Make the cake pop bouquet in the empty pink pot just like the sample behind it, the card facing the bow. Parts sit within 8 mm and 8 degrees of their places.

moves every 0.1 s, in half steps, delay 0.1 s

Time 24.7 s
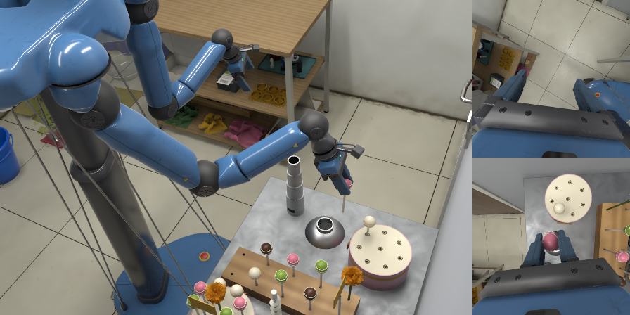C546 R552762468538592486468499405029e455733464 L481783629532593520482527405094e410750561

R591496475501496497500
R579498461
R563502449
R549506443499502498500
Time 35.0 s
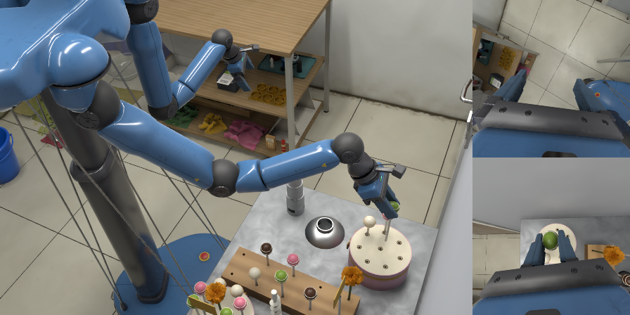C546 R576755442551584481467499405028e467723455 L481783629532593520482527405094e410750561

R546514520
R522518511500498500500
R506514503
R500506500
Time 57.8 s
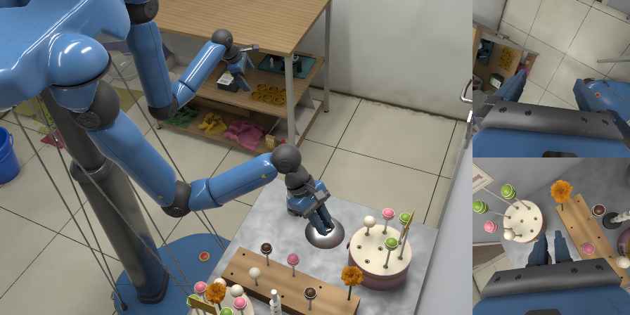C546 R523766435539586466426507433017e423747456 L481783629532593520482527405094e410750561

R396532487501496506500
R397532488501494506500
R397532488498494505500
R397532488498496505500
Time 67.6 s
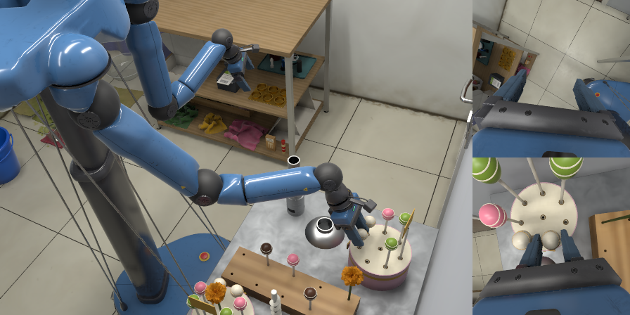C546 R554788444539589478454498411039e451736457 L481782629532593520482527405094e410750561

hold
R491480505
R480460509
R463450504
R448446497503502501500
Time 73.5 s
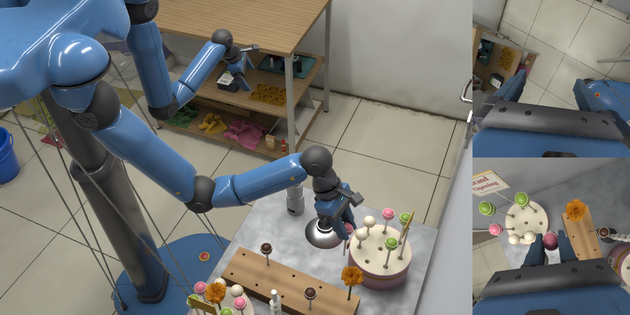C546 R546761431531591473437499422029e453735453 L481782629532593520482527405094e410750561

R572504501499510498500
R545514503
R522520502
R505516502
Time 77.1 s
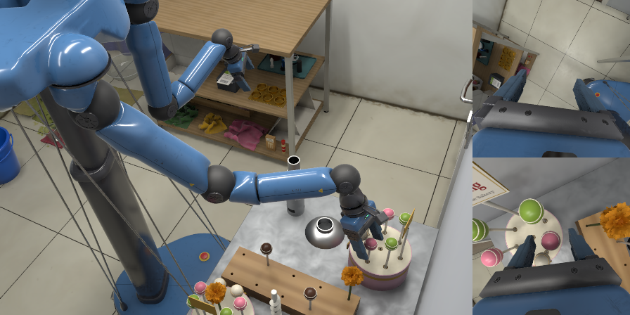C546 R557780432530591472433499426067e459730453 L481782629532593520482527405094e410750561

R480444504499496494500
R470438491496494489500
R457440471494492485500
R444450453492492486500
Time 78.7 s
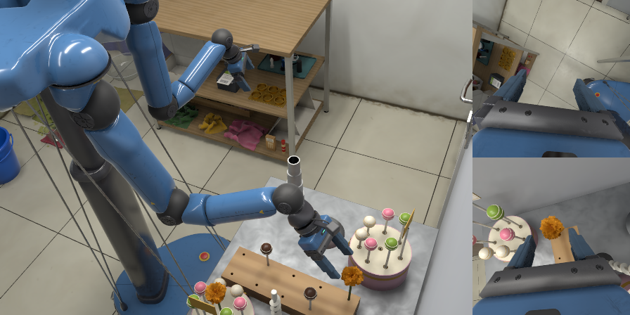C546 R535770413553578466445501417067e429746450 L481782629532593520482527405094e410750561

R509512495498500501497
R518526488
R525534484
R526538481500500500497
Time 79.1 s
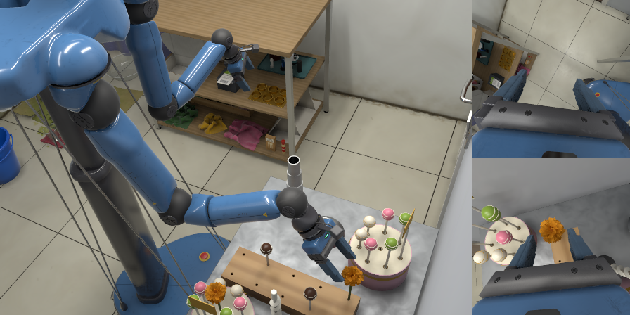C546 R538775411553578465445500417064e431745450 L481782629532593520482527405094e410750561

R521532484
R513522490500500500497
R507510496
R502500499500500500497
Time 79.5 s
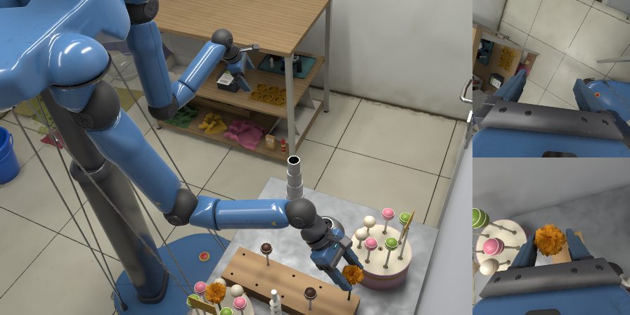C546 R542781408552578465445500417058e434744448 L481782629532593520482527405094e410750561

hold
R500498500500500500497
hold
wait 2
R498500501500500500497
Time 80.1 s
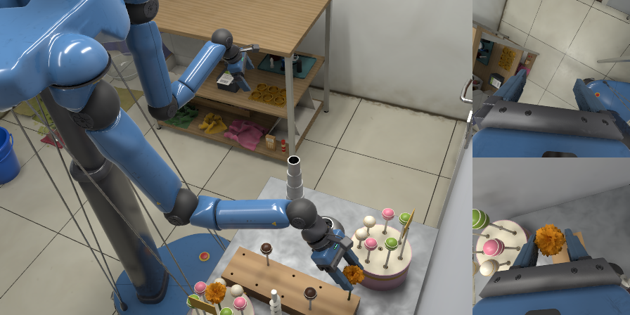C546 R542780408552578465445500417053e434744448 L481782629532593520482527405094e410750561

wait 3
R500500500500500500497
hold
hold
R499498498
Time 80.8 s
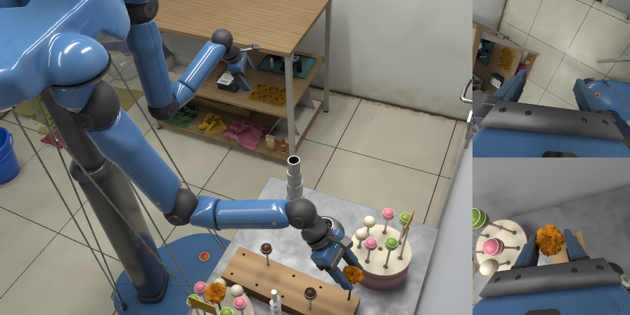C546 R542781408552578465445500417050e434744448 L481782629532593520482527405094e410750561

R499498498500500500497
hold
hold
R500476500
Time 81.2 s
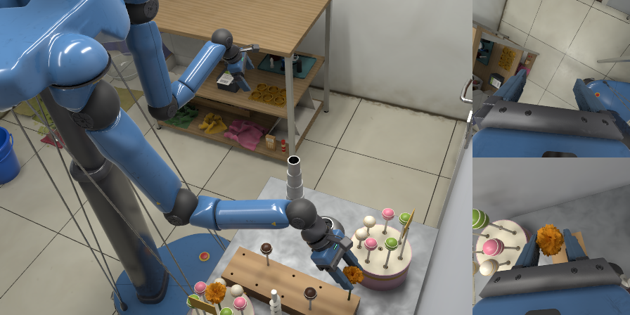C546 R542780408552578465445500417048e434744448 L481782629532593520482527405094e410750561

R500450500500500500497
R501426502
R499408503
R500400509
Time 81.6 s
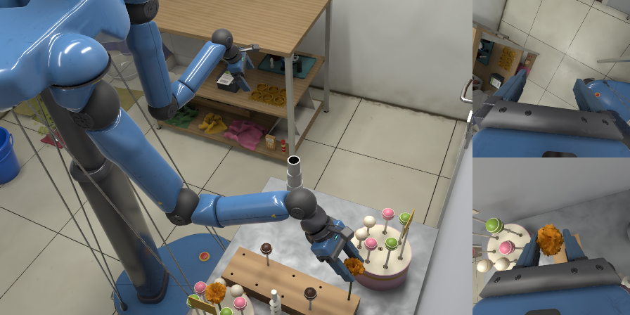C546 R542765408552578465445500417046e437743448 L481782629532593520482527405094e410750561

R503402517500498500500
R504416537500496500497
R504430557500492500496
R509444578500488500508
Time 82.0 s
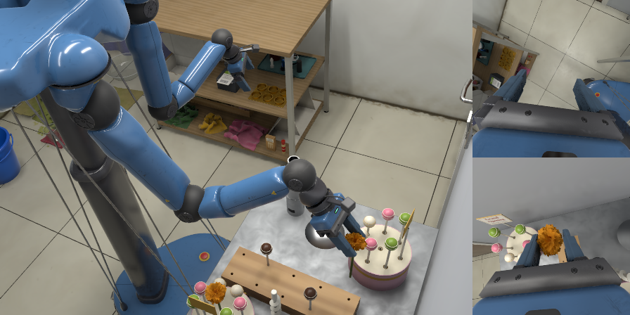C546 R542746416554578467448500415044e442740449 L481782629532593520482527405094e410750561

R517450589500484500500
R530458586500484500508
R545466578500486500500
R565470560500488500500
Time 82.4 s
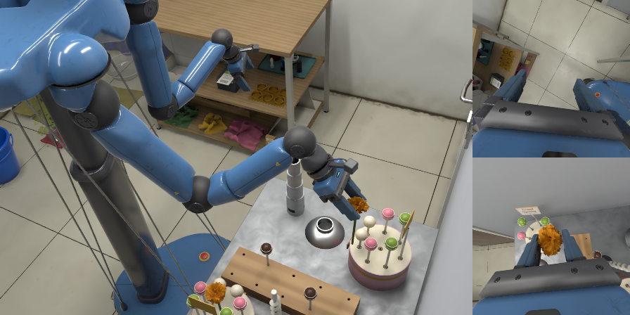C546 R549737435557577473458499409043e450736454 L480782629532593520482527405094e410750561

R577472540500492500500
R571480520
R556494506500498500500
R541522500500500500508
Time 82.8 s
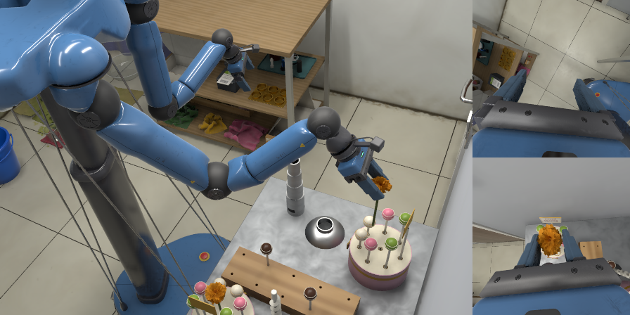C546 R564733441558578475461499408043e461728456 L481783629532593520482527405094e410750561

R529550498
R518574499
R509586500
R504572500499502498500
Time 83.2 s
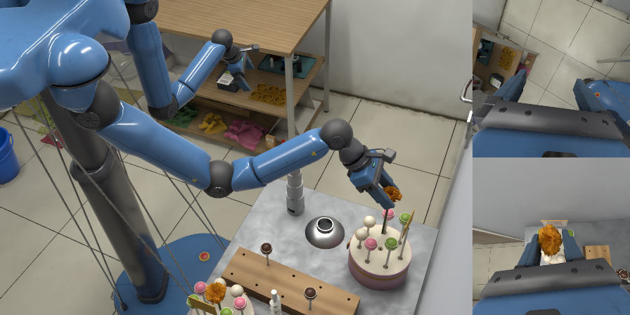C546 R569748441557578475461499408042e460729456 L481782629532593520482527405094e410750561

R500550500
R498524501500500500508
R498510501
hold
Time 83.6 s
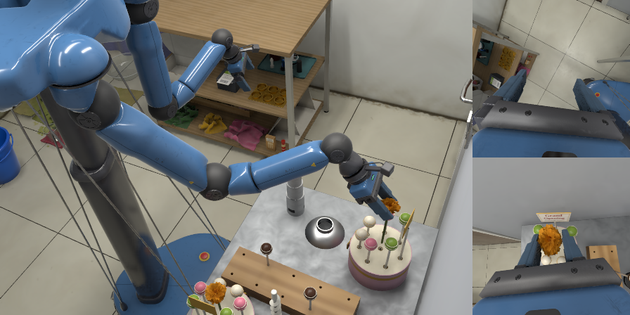C546 R569755441557578474460499408042e458730456 L481782629532593520482527405094e410750561

hold
hold
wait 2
R498508497502500499500
R498518497
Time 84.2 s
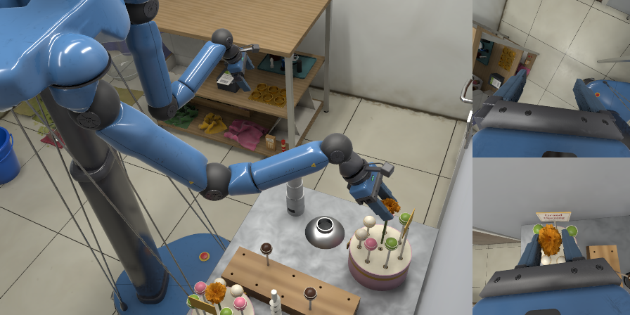C546 R569756440558578474460499408041e458731456 L481783629532593520482527405094e410750561

R498534497
R499546498500500500508
R500548500
R501544502
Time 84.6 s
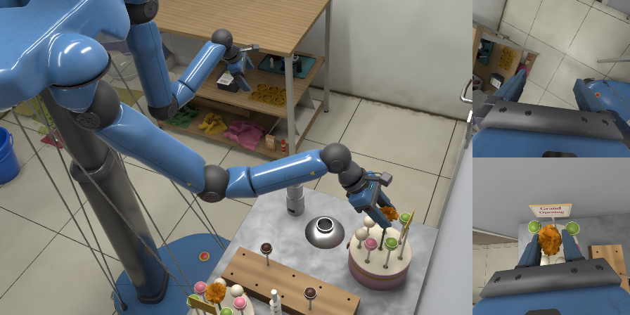C546 R569765440558578475460500408041e456732456 L481782629532593520482527405094e410750561

R500536500
R498528501
R498514501
hold
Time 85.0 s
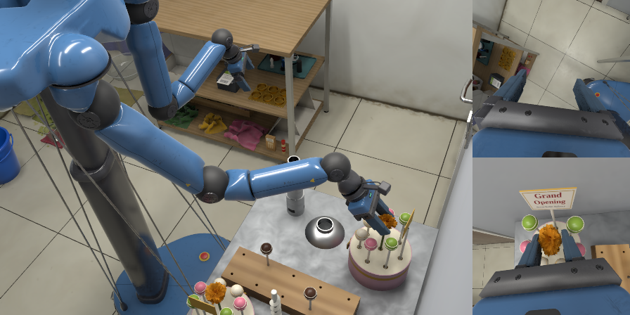C546 R569771440558578475460500408041e455733456 L481782629532593520482527405094e410750561

hold
R500500500
R500500500500500500518
hold
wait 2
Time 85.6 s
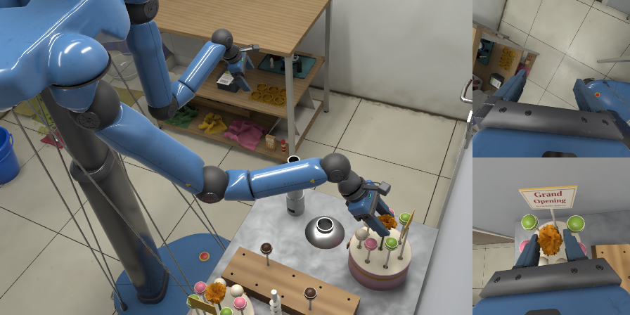C546 R569771440558578475460500408059e455733456 L481782629532593520482527405094e410750561

hold
hold
R487482505
R470462512
R451446523500498500500
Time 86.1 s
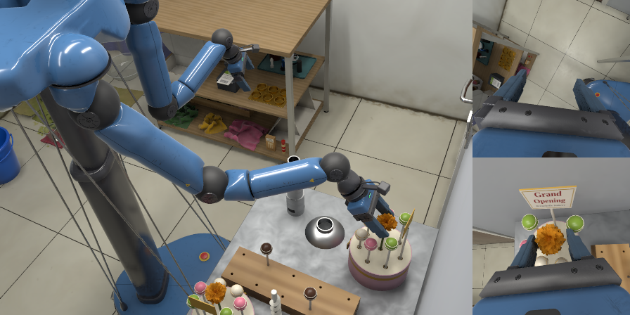C546 R567768441558578475460500408059e453734456 L481783629532593520482527405094e410750561

R434440530501496502500
R424444533500494500500
R426454532500494500500
R443468525501494502500
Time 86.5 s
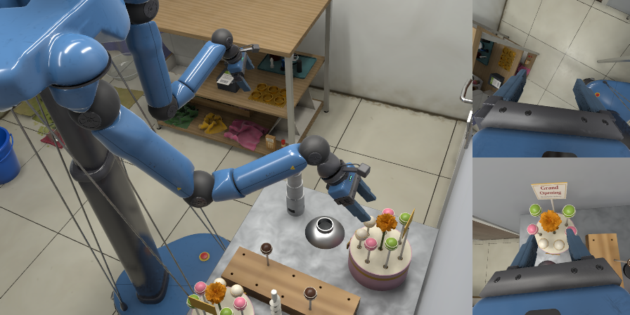C546 R552756448559578477464500407059e442740458 L480782629532593520482527405094e410750561

R463480516
R482492508
R495496503500500500500
hold
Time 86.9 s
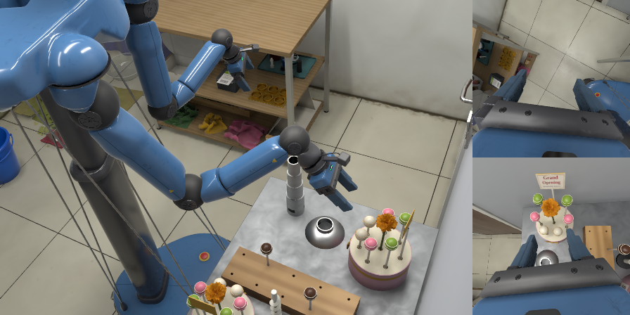C546 R545752451559578478465500406059e439742459 L481782629532593520482527405094e410750561

hold
R500500500
hold
hold
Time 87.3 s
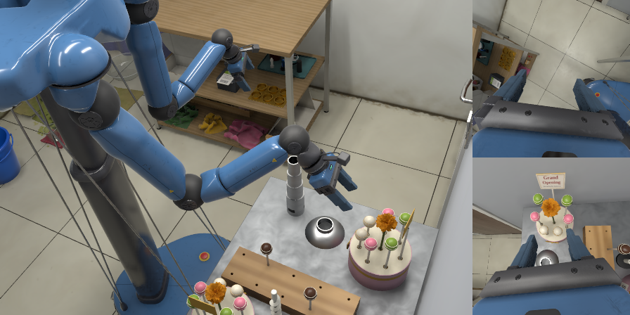C546 R545752451559578478465500406059e439742459 L481782629532593520482527405094e410750561

hold
hold
hold
hold
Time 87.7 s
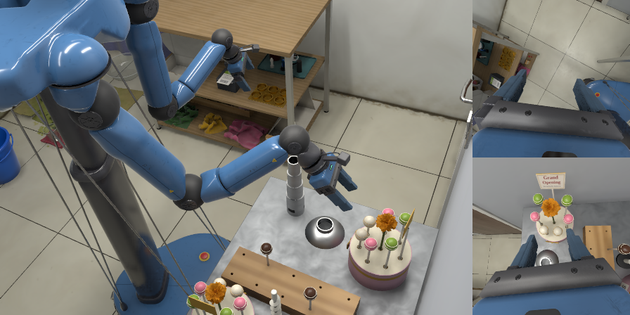C546 R546752451559578478465500406059e439742459 L481782629532593520482527405094e410750561

done
